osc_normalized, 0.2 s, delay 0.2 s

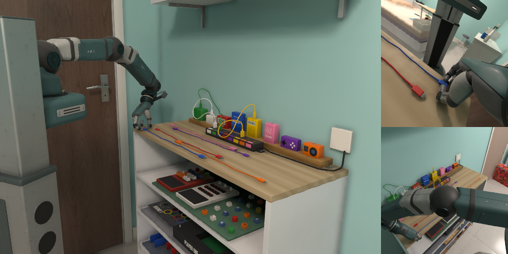R 576 -30 -4, -12 -28 -95, -93 38 0, 3, tips 17 34 106, 18 59 108, 7 44 74. Base. Camera -671 -816 376, 89 39 -24, 41 -91 1

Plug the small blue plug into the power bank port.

[0.000, 0.000, 0.000, 0.000, 0.000, 0.000, 0.99, 0.003, 0.021, -0.009, 0.004, -0.011, -0.013, 0.000, -0.002, -0.013, 0.000, 0.000, 0.000]
